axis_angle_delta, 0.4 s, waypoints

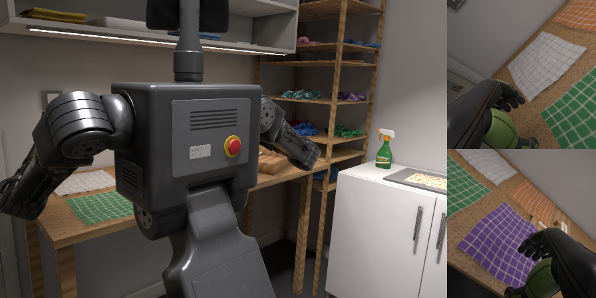R 376 -317 129, 0 0 -100, 100 5 0, 59, tips 15 9 124, 21 83 126, 4 84 125, -12 84 122, -27 87 109. L 588 107 129, 1 0 -100, -98 18 -1, 59, tips 15 -10 124, 21 -83 126, 4 -84 125, -12 -84 122, -27 -87 109. Base. Camera -555 401 453, 73 -64 -22, -65 -76 3

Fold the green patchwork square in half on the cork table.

right position: 7.7 7.7 -0.7; rotation: 0.21 -0.24 0.95 2.7; gripper: 4.5; thumb: 0.0 0.8 0.0; index: 0.0 -0.7 0.0; middle: 0.0 -0.8 0.0; ring: 0.0 -0.7 0.0; little: 0.0 -0.9 0.0
left position: 0.2 0.0 -0.7; rotation: -0.82 -0.56 -0.14 0.1; gripper: 4.5; thumb: 0.0 -0.8 0.0; index: 0.0 0.7 0.0; middle: 0.0 0.8 0.0; ring: 0.0 0.7 0.0; little: 0.0 0.9 0.0
base: 0.0 0.0 0.0
